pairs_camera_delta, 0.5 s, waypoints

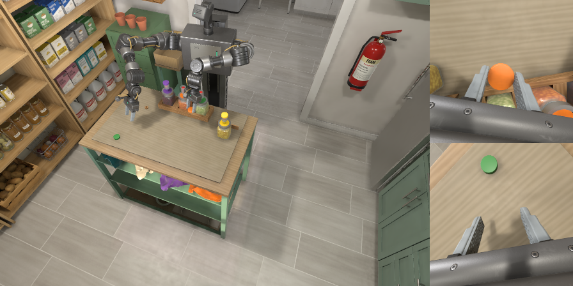R -547 -172 1651, -31 74 60, -61 -64 47, 60. L -149 -214 1601, -17 73 66, -73 -54 42, 40. Base. Camera 1341, -1 -59 -80

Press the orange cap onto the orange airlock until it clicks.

R: position x=-89 y=+104 z=+3 rotation rx=+0.8 ry=-3.6 rz=-7.0 | L: position x=-33 y=-151 z=+4 rotation rx=+0.4 ry=+0.2 rz=+0.0 grip=-4 | base forward=+0 left=+0 turn_left=+0.0
